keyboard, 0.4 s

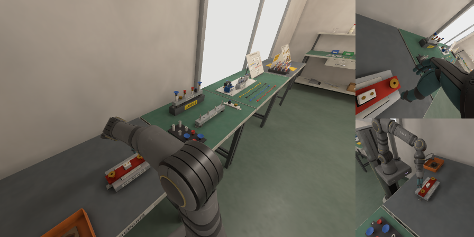R -178 475 457, 0 100 1, 31 -1 95, 60, tips 12 3 104, 18 75 105, 3 76 105. Base. Camera 625, 0 58 82, 100 0 0

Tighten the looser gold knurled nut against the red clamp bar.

> d33 r20 s33
